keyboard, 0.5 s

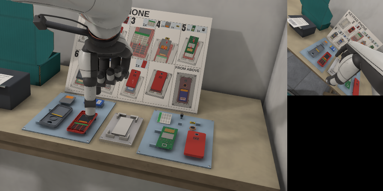R -81 371 754, 0 100 0, 1 0 100, 69, tips 22 4 176, 22 128 178, 9 62 105, -14 57 94, -30 55 85. Base. Camera 486, 4 42 91, 100 -10 0

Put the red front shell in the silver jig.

> a5 f13 w13 q19 x32 thumb 0 17 -10 index 0 -18 -15
